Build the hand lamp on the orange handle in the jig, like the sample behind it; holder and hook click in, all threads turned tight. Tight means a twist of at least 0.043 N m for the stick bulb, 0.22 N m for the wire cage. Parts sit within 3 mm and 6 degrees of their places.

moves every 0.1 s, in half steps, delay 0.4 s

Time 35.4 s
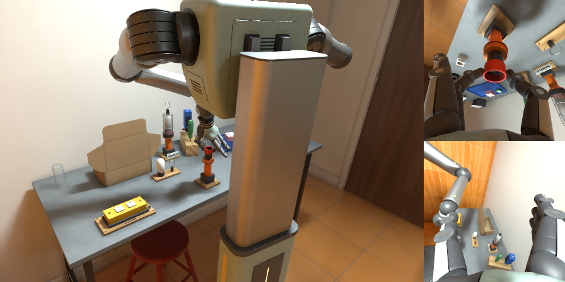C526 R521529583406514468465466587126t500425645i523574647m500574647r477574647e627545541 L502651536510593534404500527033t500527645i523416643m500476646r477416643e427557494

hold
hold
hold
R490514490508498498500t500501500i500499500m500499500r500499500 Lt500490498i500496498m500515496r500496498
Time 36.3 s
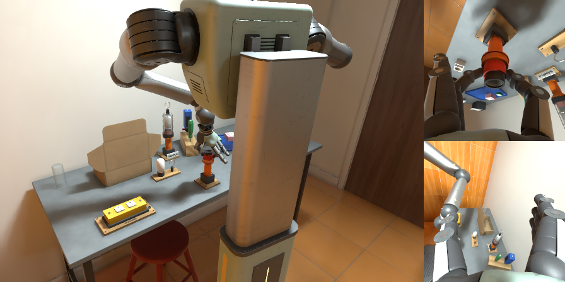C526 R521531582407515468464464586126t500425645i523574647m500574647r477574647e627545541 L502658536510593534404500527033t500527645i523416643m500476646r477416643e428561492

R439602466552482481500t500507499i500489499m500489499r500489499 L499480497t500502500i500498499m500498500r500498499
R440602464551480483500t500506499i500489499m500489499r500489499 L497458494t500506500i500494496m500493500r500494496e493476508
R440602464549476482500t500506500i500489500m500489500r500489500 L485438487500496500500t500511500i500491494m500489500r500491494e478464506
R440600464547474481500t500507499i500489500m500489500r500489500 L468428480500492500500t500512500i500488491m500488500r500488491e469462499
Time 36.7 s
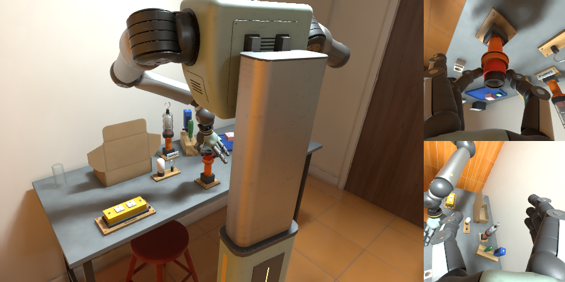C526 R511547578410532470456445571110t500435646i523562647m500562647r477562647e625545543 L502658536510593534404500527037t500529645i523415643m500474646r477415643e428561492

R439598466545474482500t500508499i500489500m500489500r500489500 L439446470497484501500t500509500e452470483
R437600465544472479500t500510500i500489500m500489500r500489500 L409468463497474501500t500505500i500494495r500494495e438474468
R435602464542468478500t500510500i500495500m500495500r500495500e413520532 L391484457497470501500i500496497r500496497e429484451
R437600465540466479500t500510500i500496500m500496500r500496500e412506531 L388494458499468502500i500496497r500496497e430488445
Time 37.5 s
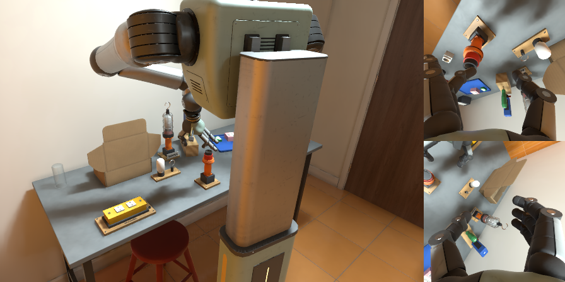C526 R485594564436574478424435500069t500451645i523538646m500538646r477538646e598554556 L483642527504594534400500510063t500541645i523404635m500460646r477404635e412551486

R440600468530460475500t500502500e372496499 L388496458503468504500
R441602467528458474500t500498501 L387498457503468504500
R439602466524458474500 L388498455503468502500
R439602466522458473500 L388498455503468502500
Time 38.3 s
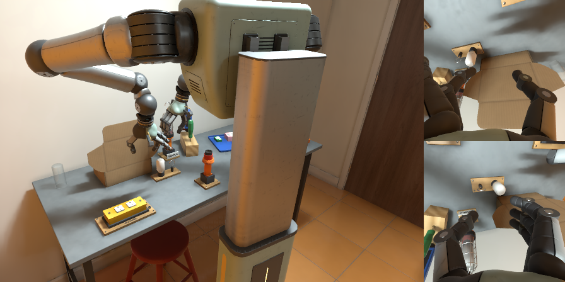C526 R458641551478597492432478430056t500462645i523535646m500535646r477535646e546558558 L432641509484593532408498460063t500541645i523398629m500460646r477398629e385544449

R492518493503492495500 L431496473505480503500e497486443
R501506498 L455496482505486503500
L479496493
hold
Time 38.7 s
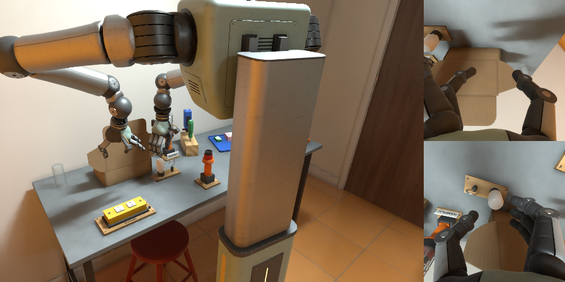C526 R447660545498600499453498412056t500462645i523535646m500535646r477535646e516558541 L407641500475592531421499439063t500541645i523398629m500460646r477398629e380539428

R504498497
hold
hold
hold
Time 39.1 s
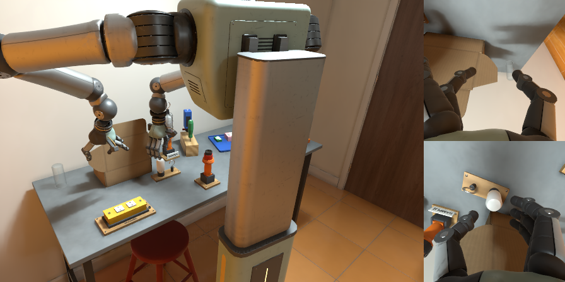C526 R446663545500600500456500410056t500462645i523535646m500535646r477535646e512559536 L395641496471591531428500431063t500541645i523398629m500460646r477398629e379537418

R505496498 L505498498
R508496498 L509498500
hold
R504496497
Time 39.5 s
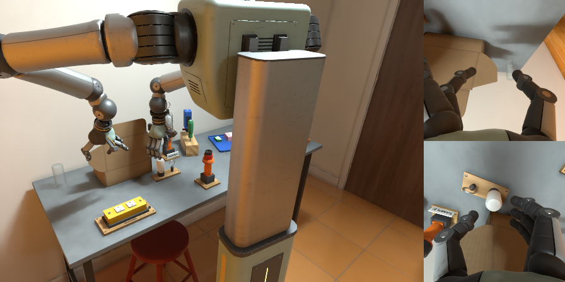C526 R446663545500600500456500410056t500462645i523535646m500535646r477535646e512559537 L395641496471591531428500431063t500541645i523398629m500460646r477398629e379537418

hold
hold
R503510499
R504524500t500502499i500499500m500499500r500499500
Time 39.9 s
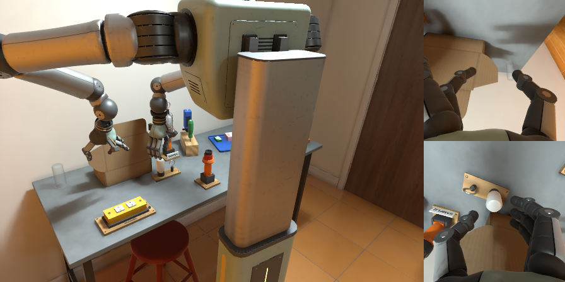C526 R446663545500600500456500410056t500462645i523535646m500535646r477535646e512559537 L396641496471591531428500431063t500541645i523398629m500460646r477398629e379537418

R504536500t500505499i500496500m500496500r500496500
R503544504t500504499i500498500m500498500r500498500
R502540501t500501500i500499500m500499500r500499500
R503528499t500503500i500497500m500497500r500497500
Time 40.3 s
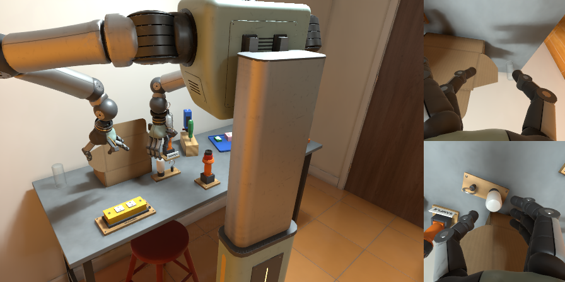C526 R446663545500600500456500410056t500462645i523535646m500535646r477535646e512559537 L396641496471591531428500431063t500541645i523398629m500460646r477398629e379537418

R505512498t500506500i500494500m500494500r500494500
Rt500510500i500490500m500490500r500490500
R504498500t500502500i500499500m500499500r500499500
Rt500507499i500497500m500497500r500497500
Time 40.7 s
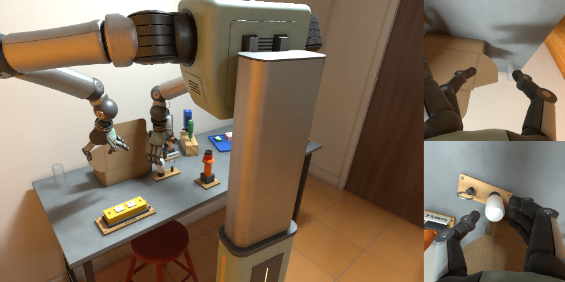C526 R446673545500600500456500410050t500465644i523533646m500533646r477533646e508564530 L396641496471591531428500431063t500541645i523398629m500460646r477398629e379537418

Rt500501500i500499500r500499500
R505494498t500504500i500495500m500495500r500495500
R505486498t500502500i500499500m500498500r500499500
R505474498t500507498i500497499m500496499r500497499 L503498499
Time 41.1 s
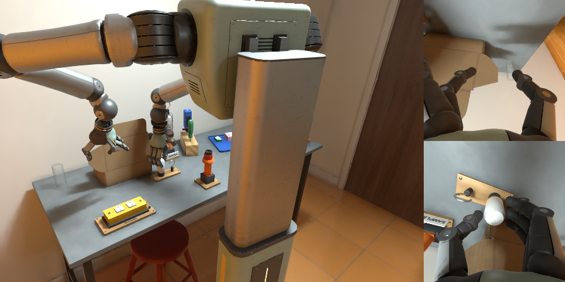C526 R446675545500600500456500410037t500472645i523526646m500526646r477526646e507565528 L396641496471591531428500431063t500541645i523398629m500460646r477398629e379537418

R504458497t500512497i500496499m500494499r500496499
R505448498m500494498
R505454498t500511497i500495499m500491498r500495499
R505468498i500496499m500488497r500496499
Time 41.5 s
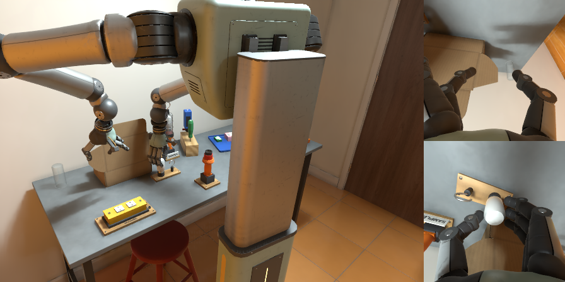C526 R446674545500600500456500410035t500473645i523524646m500526647r477524646e508564529 L396641496471591531428500431063t500541645i523398629m500460646r477398629e379537418

R503482499i500496499m500486496r500496499
Rm500485497
Rt500508498m500486497
R504498497t500507498
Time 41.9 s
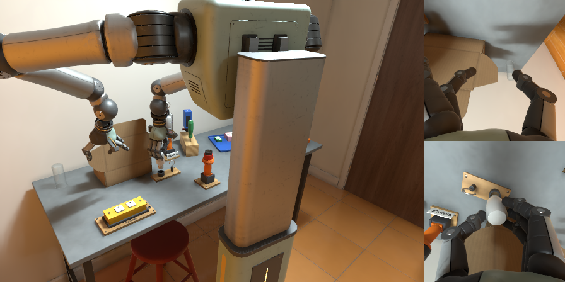C526 R446664545500600500456500410033t500478644i523521646m500529647r477521646e512560536 L396641496471591531428500431063t500541645i523398629m500460646r477398629e379537418

R506496497500498500500t500506499i500501501m500489498r500500501
R512488491500486500500t500505499m500490498r500501501
R519474486500472500500
R532456479500452500500t500503499i500502500m500491498r500502500
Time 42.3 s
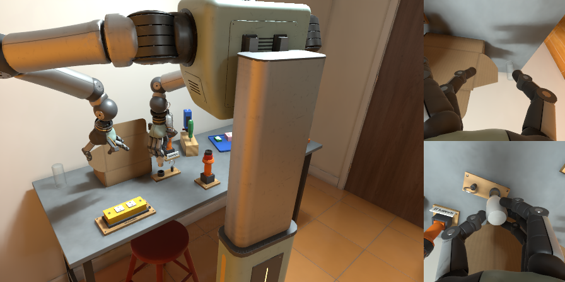C526 R446662545500600500456500410032t500478644i523517645m500528647r477518645e512559537 L396641496471591531428500431063t500541645i523398629m500460646r477398629e379537418

R542442471500432500500t500502499i500502500m500492498r500503500
R552430465500416500500t500501500i500503501e538448551
R556426462500408500500e528422548
R562428464498404499500t500505499i500499500m500490498r500499500e527418542
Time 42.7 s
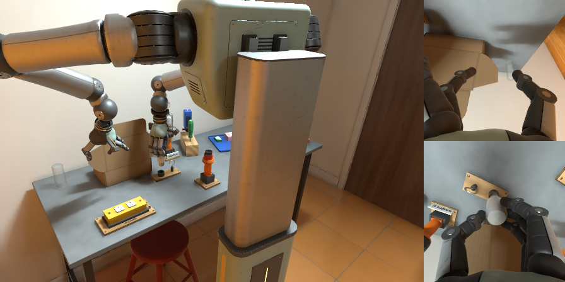C526 R448660543500600500466500406033t500477644i523518646m500528647r477518646e515558540 L396641496471591531428500431063t500541645i523398629m500460646r477398629e379537418

R563436469499406497500t500510497i500497499m500489498r500497500
R567444475498404499500m500490498
R572452483498404499500t500509498
R574462491498406499500t500506499m500491498r500501500
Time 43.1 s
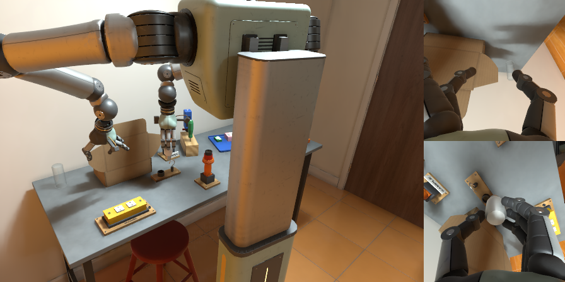C526 R458646537499600501526501403034t500475645i523521646m500527647r477521646e524546552 L396641496471591531428500431063t500541645i523398629m500460646r477398629e379537418

R578470496500404500500t500503499i500501500m500492498
R583482503500404500500t500502499i500502500m500493498r500502500
R586490509501404498500i500503501r500502501
R582500516499412497500t500502500
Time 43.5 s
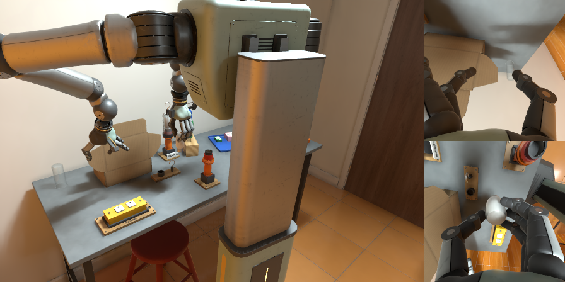C526 R472633531500600500583501445033t500477644i523518645m500527647r477518646e533533559 L396641496471591531428500431063t500541645i523398629m500460646r477398629e379537418

R576506520498422499500t500504499i500501500m500492498r500501500
R557508516500444500500t500507498i500499499m500491498r500499499
R540506511500462500500m500492498
R519502504500482500500i500499500
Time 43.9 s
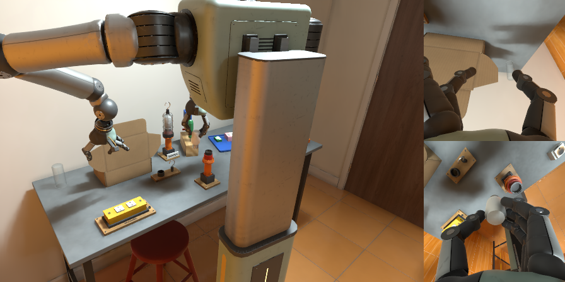C526 R489629532500600501599500514034t500475645i523520645m500527647r477520646e546525564 L396641496471591531428500431063t500541645i523398629m500460646r477398629e379537418

Rt500509498i500498500m500491498r500499500
R503498499t500510498m500490498r500498500
R503498499500500500500
Rt500507498m500491498r500499500
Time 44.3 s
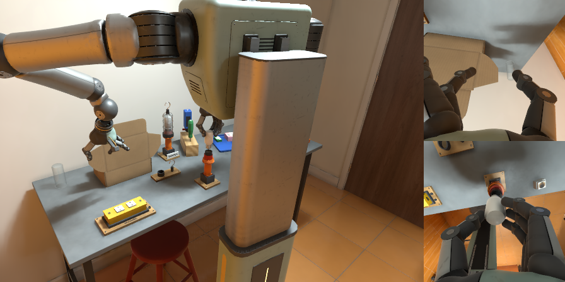C526 R502631535500600500583500556033t500475645i523520645m500526647r477520646e558524567 L396641496471591531428500431063t500541645i523398629m500460646r477398629e379537418

R503500499t500503499i500502501m500492498r500502501
R501510498503500499500t500502499
R498518499504500500500t500501500i500503501m500493499r500503501
R498512499504500500500
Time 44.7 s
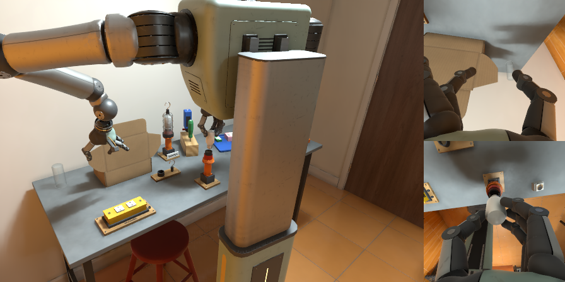C526 R503631536500600500582500558033t500477645i523518645m500527647r477518645e559523567 L396641496471591531428500431063t500541645i523398629m500460646r477398629e379537418

R501502498502496501500t500501500m500494499r500502500
R504502497500480500500
R505504498500464500500i500501500m500495499
R504506500500448500500
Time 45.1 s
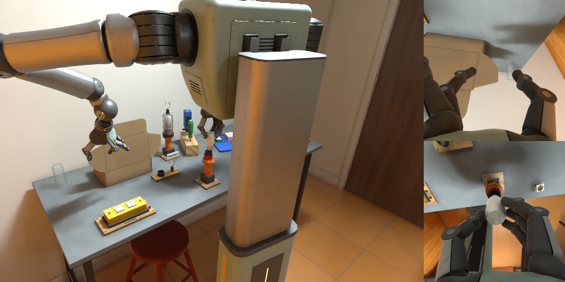C526 R502633535500600502582499558034t500476645i523520646m500527647r477520646e557525567 L396641496471591531428500431063t500541645i523398629m500460646r477398629e379537418

R504508500500438500500i500501500
R503508499500434500500
R504508497500434500500t500503499
R505508498500436500500m500494499
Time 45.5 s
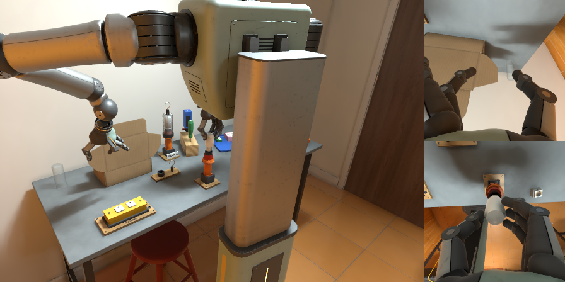C526 R502634535500600503572498569034t500475645i523521646m500526647r477522646e556525566 L396641496471591531428500431063t500541645i523398629m500460646r477398629e379537418

R505508498499436502500t500504499
R505508498499444502500i500499500r500499500
R505508498502456501500t500505499
R503508499502476501500
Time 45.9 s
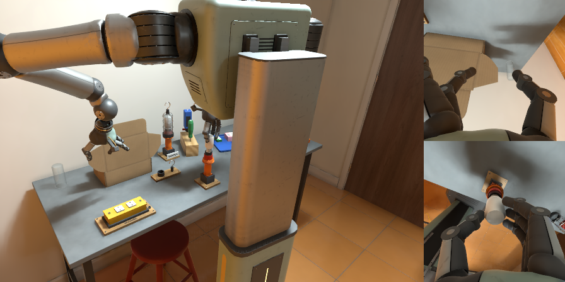C526 R502636535499600502532498595034t500475645i523522646m500526647r477522646e555524566 L396641496471591531428500431063t500541645i523398629m500460646r477398629e379537418

R503510499500492500500t500504499
Rt500503499m500495499
R504504497t500502499i500501500r500501500
hold
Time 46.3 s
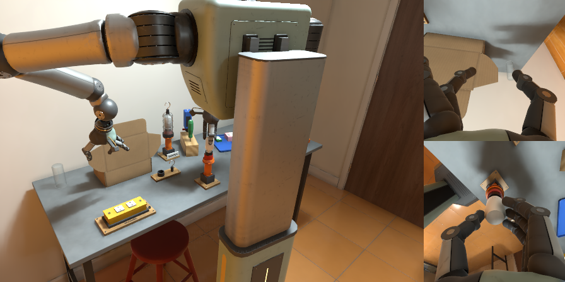C526 R503638535498600502491498600034t500475645i523521646m500526648r477521646e555524566 L396641496471591531428500431063t500541645i523398629m500460646r477398629e379537418

hold
R504502497500550500500t500504499i500499500m500494498r500499500
R501502498500598500500t500508498i500498499m500492498r500498499e503520502
R501502498499618502500t500509498i500497499m500491498r500497499
R501502498499618502500i500497499
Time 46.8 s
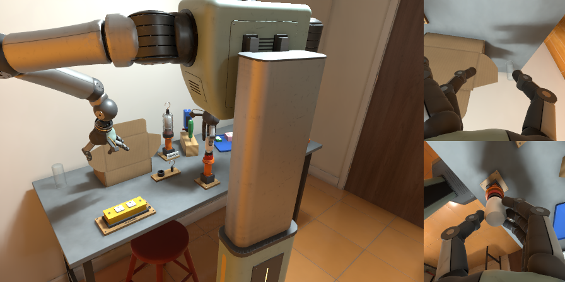C526 R503640535498600502487498599034t500475645i523521646m500526647r477521646e555525566 L396641496471591531428500431063t500541645i523398629m500460646r477398629e379537418

R501502498500616500500e498520499
R501502498500618500500t500506498i500499500m500492498
R501502498500620500500t500504499i500501501r500501501
R500502500498620499500t500503500i500502501m500493499
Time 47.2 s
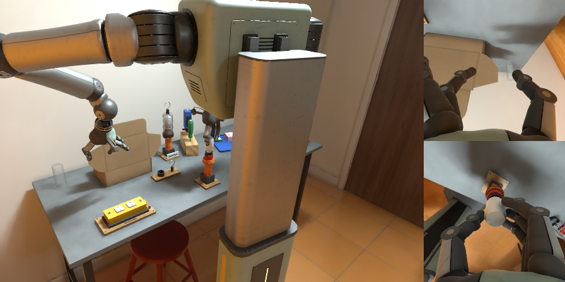C526 R503640535499600503544498590033t500476645i523520646m500526647r477520646e556528566 L396641496471591531428500431063t500541645i523398629m500460646r477398629e379537418

R502502501498620499500t500502500r500502501
R502502501500616500500i500502500m500494499e505518498
R502502501500618500500t500502500
R502500501500616500500t500502499r500501500e503504499
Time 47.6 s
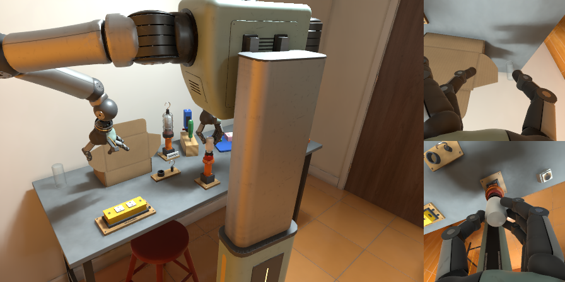C526 R502640535501600503597499525033t500477645i523519646m500527647r477519646e556533566 L396641496471591531428500431063t500541645i523398629m500460646r477398629e379537418

R503502502500620500500t500501499e502496501
R503500502500620500500m500495499r500501500
R504500500500616500500t500503499m500494499
R504500500500616500500t500507499i500499500m500493499r500499500e507504499
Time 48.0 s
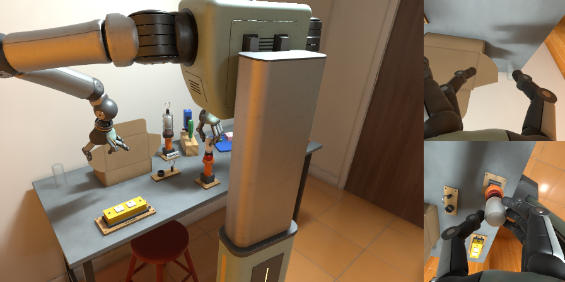C526 R502640536502600501581499441034t500475645i523521646m500527647r477521646e558537566 L396641496471590531428500431063t500541645i523398629m500460646r477398629e379537418

R506500501500616500500t500510497i500497499m500492498r500497499e506494501
R504500500500616500500t500512497i500496499m500491498r500495499
R503500499500618500500t500510497r500497499
R504500500500614500500t500507498i500499500m500492498r500499500e517518498
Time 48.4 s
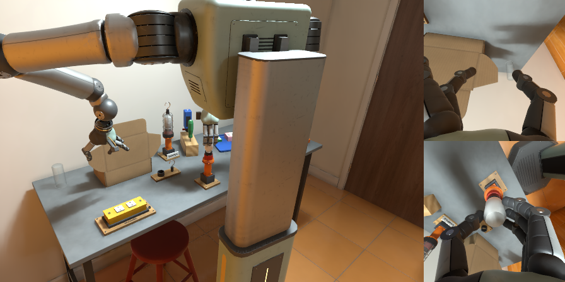C526 R502640536502600499505499400034t500474645i523521646m500526647r477522646e560539566 L396641496471591531428500431063t500541645i523398629m500460646r477398629e379537418

R506500501500618500500t500504499i500501500m500492498r500501500e504496500
R505500498500614500500t500502500m500494499
R504500497500616500500t500501500i500501500m500498500e508512498
R504500497500610500500t500500499m500501500r500499500
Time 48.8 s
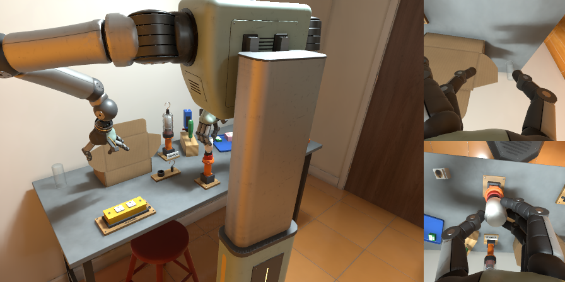C526 R502640536500600498426499433033t500477645i523518645m500527647r477518646e563541566 L396641496471591531428500431063t500541645i523398629m500460646r477398629e379537418

R503500499502568501500r500501500
R504500497500526500500t500500499i500501500m500501500
Rt500499500m500501500r500502500
R503500499500490500500t500497500i500503500m500503500r500503500
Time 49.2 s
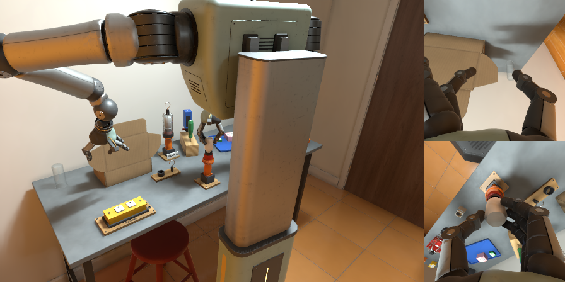C526 R503641536498600498401499514034t500476645i523519645m500527647r477519646e565542565 L396641496471591531428500431063t500541645i523398629m500460646r477398629e379537418

R502500501500450500500t500492500i500508500m500506499r500509500e492486502
R500498500500406500500t500491501i500511501m500506500r500511501
R500498500500388500500t500493500i500510501m500503499r500510501
R500498500502386501500m500500499e486480504
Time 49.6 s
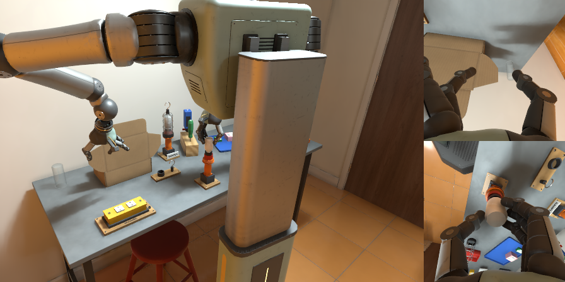C526 R503641536498600499410499544036t500475644i523520645m500529648r477520646e566544565 L396641496471591531428500431063t500541645i523398629m500460646r477398629e379537418

R501498498500384500500t500498500m500498499
R501498498500382500500i500502500e480476503
R502500501500382500500m500499500r500501500
R501498498500382500500
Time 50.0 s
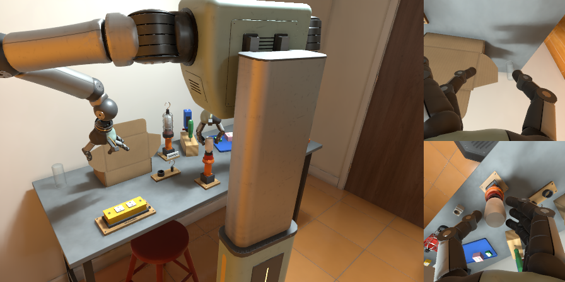C526 R503641537499600498401499487049t500468645i523529646m500534647r477529646e564540566 L396641496471591531428500431063t500541645i523398629m500460646r477398629e379537418

R501498498500384500500e477474501
R501498498500384500500
R501498498500386500500
R502500497500384500500e478474499
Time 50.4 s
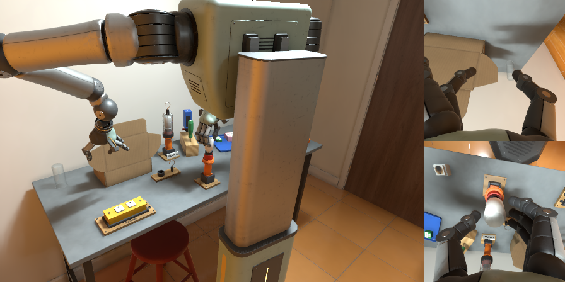C526 R502641537501600498447499415049t500466645i523532646m500533646r477532647e560536566 L396641496471591531428500431063t500541645i523398629m500460646r477398629e379537418

R504500497500384500500
R503498499500384500500
R501498498500382500500
R502498497500386500500t500502500i500499500m500499500r500498500e481474496
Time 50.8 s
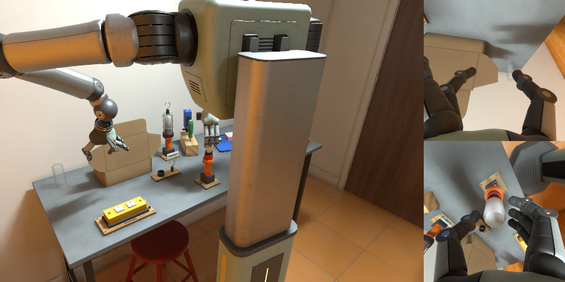C526 R502641536502600500531499405049t500466645i523532646m500533646r477532647e555531566 L396641496471591531428500431063t500541645i523398629m500460646r477398629e379537418

R504498497500384500500t500505500i500495500m500495500r500495500e488480498
R504500497500392500500i500492500m500492500e502500501
R504500497500432500500t500505500i500495500m500495500r500495500
R504498500499476502500t500505500i500495500m500496500r500495500
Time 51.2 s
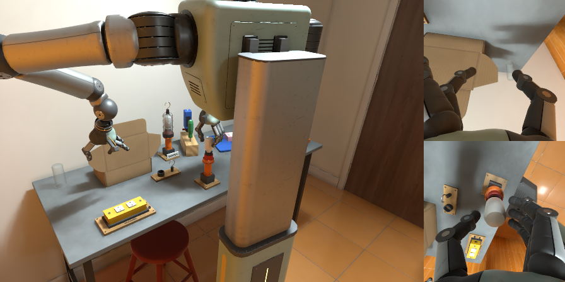C526 R502641536502600502593498464049t500466645i523532646m500533646r477532647e551525566 L396641496471590531428500431063t500541645i523398629m500460646r477398629e379537418

Rt500505500i500496500m500496500r500495500
Rt500501500i500499500m500499500r500499500
Rt500505498i500498499m500497499r500498499
Rt500509497i500497499m500495499r500497499
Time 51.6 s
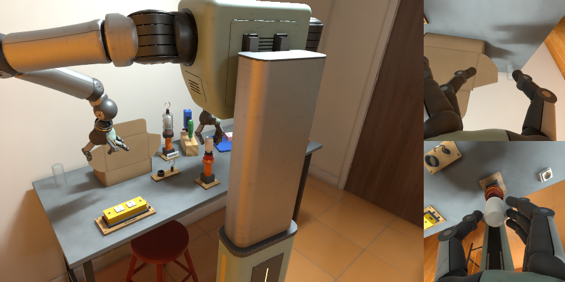C526 R502641536501600503594498535039t500470645i523527646m500527646r477528647e550523565 L396641496471591531428500431063t500541645i523398629m500460646r477398629e379537418

R501500498t500511497i500496499m500494499r500496499
Rt500510497i500496499m500492498r500495499
Ri500496499m500491498
R503500499t500509498m500489498r500496500
Ri500497500r500498500
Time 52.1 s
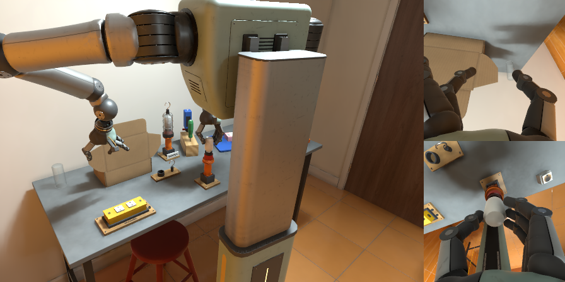C526 R502641536500600502593499537034t500474644i523523646m500526646r477523646e551523565 L396641496471591531428500431063t500541645i523398629m500460646r477398629e379537418

Rm500488497
R500500500500526500500t500510497i500497500m500487497r500498499
R500500500500572500500t500509498i500498500m500488498
R499500502500606500500t500508498i500499500m500490498r500499500
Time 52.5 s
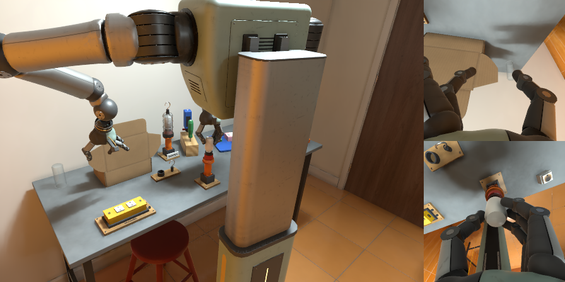C526 R502641536500600502593499536033t500477644i523519645m500527647r477518645e550523565 L396641496471591531428500431063t500541645i523398629m500460646r477398629e379537418

R499500502500616500500t500506498m500491498r500501500
R501500503500616500500t500504499i500501500r500502501e511522501
R501502503502614501500t500503500i500502501m500492499r500503501
R501500503502618501500t500502500m500493499r500503501
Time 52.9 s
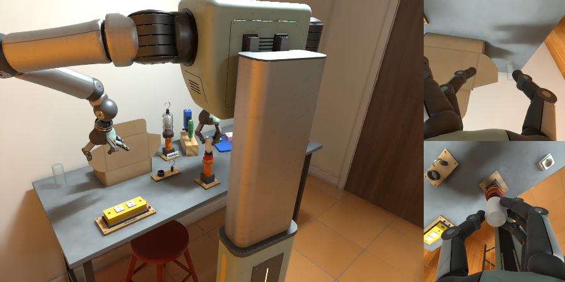C526 R501641536502600502600498502033t500477644i523518645m500527647r477517645e551525566 L396641496471591531428500431063t500541645i523398629m500460646r477398629e379537418

R503500504500614500500
R504502505499618502500t500502499i500502500e521520500
R505502503499616502500t500501499m500494499r500502500
R505502503500616500500
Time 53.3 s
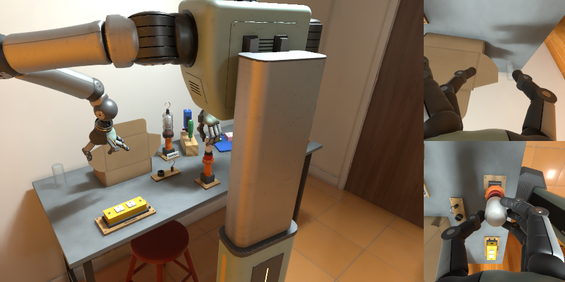C526 R501641537503600501565499424034t500476645i523519646m500527647r477518646e554531566 L396641496471590531428500431063t500541645i523398629m500460646r477398629e379537418

R506502501500614500500t500502499m500493498r500501500
R505500498500614500500t500506499i500498500m500492498r500498500
R505500498500616500500t500510497i500496499m500490497r500496499e517518498
R505500498500618500500t500513497i500495499m500489498r500495499
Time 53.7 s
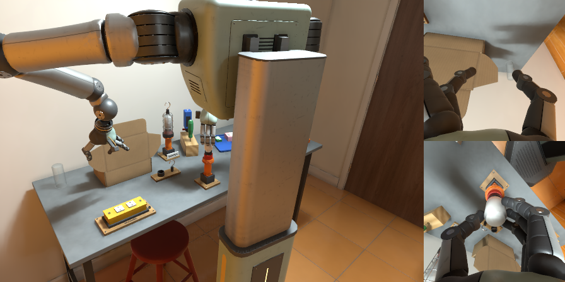C526 R501641538501600498482498402034t500475645i523521646m500527647r477520646e559535566 L396641496471591531428500431063t500541645i523398629m500460646r477398629e379537418

R506500497500616500500e513512498
R507500495500616500500t500505499i500499500m500494499r500499500e504498500
R506500497500618500500t500498500i500501500m500499499r500503500e504500500
R504500497500592500500i500502500m500499499
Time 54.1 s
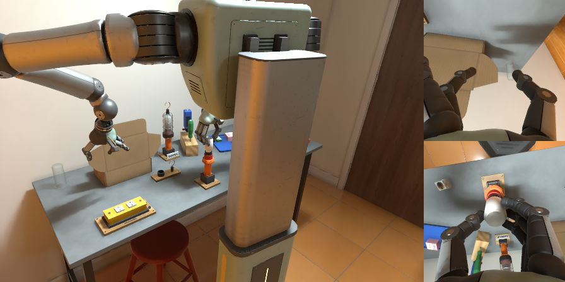C526 R502641538500600498413498451033t500476644i523519646m500526647r477519646e563541566 L396641496471591531428500431063t500541645i523398629m500460646r477398629e379537418

R504500497500544500500t500498500i500503500m500500499r500504501
Rt500498500r500503501
Rt500498500i500503500m500501500r500503500
R501500498500472500500t500494500i500506500m500505500r500506500
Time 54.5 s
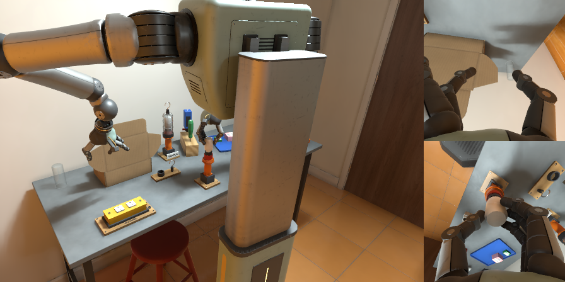C526 R503641537498600499406498533034t500476645i523519646m500528647r477518645e566542566 L396641496471591531428500431063t500541645i523398629m500460646r477398629e379537418

R500500500500426500500t500492500i500510500m500507500r500510500
R499498502500394500500i500509501m500506500r500510501e485480503
R499498502500384500500i500507501m500502500
R498498499500384500500t500498500m500499500
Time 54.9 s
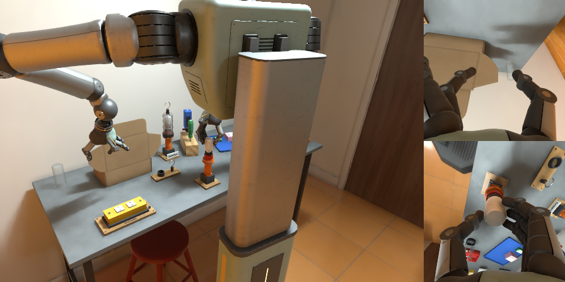C526 R503642537498600499409499541037t500473645i523522646m500528646r477521646e566543565 L396641496471591531428500431063t500541645i523398629m500460646r477398629e379537418

R499498497500384500500e480478503
R501498498500384500500
R498498499499384502500e478474502
R501500498500386500500
